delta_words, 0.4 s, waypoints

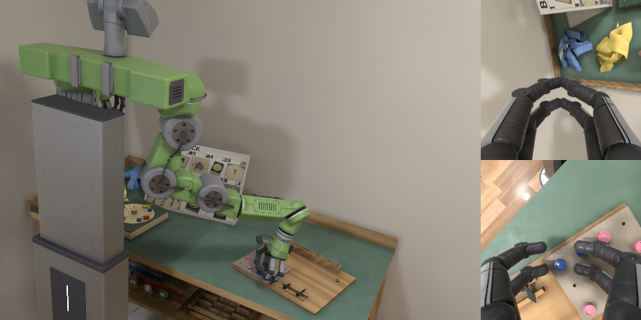R 174 981 1397, -33 94 -10, -31 0 95, 34, tips 18 -25 131, 18 25 131, -18 26 131, -18 -25 131. L -471 627 2008, 24 85 47, -54 51 -67, 0, tips 19 4 146, 18 -5 145, -18 -5 146, -18 4 146. Base. Camera 1816, 4 37 93, 100 -9 0

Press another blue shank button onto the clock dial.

R down 15 near 1 tipaway 0 close 24t500514500i500490500m500489500r500511500 Lt500470480i500539471m500539470r500461470 B500500500
